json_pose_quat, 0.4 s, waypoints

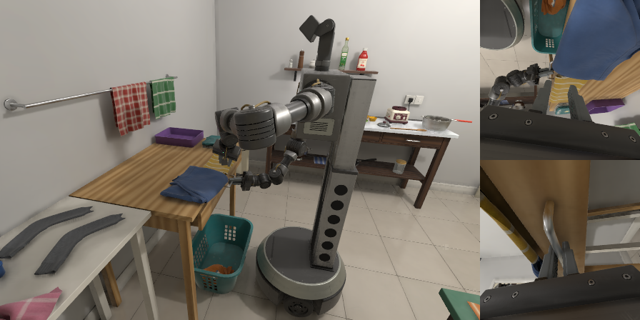R 460 32 32, 88 45 12, 13 0 -99, 10. L 433 249 258, 21 -50 -84, 97 -2 25, 30. Base. Camera 177 1171 714, 18 -89 -42, -98 -21 2
{"right": {"position": [0.460, 0.032, 0.032], "rotation": [0.625, -0.578, 0.328, -0.410], "gripper": 0.010}, "left": {"position": [0.433, 0.249, 0.258], "rotation": [0.267, 0.706, 0.649, -0.094], "gripper": 0.030}, "base": [0.000, 0.000, 0.000]}

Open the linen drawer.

{"right": {"position": [0.295, 0.035, 0.033], "rotation": [0.626, -0.578, 0.325, -0.411], "gripper": 0.000}, "left": {"position": [0.431, 0.249, 0.259], "rotation": [0.268, 0.706, 0.649, -0.094]}}
